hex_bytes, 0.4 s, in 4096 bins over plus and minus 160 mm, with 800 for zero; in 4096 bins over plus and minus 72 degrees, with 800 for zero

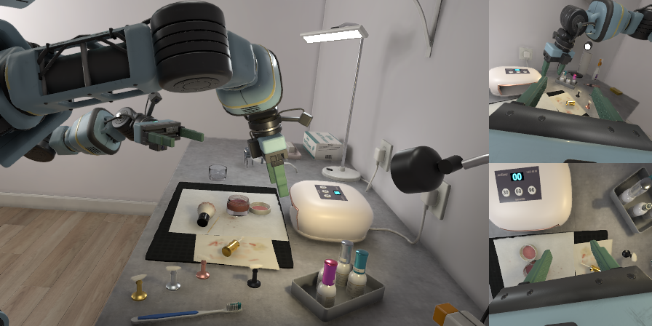R 97 294 814, 30 95 4, 15 0 -99, 74. L -124 229 901, 79 -1 -62, -62 -2 -79, 85. Camera 433, 2 29 96, 100 -7 0

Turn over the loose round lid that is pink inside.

75738D83D89B8476284918008008008008008003A2
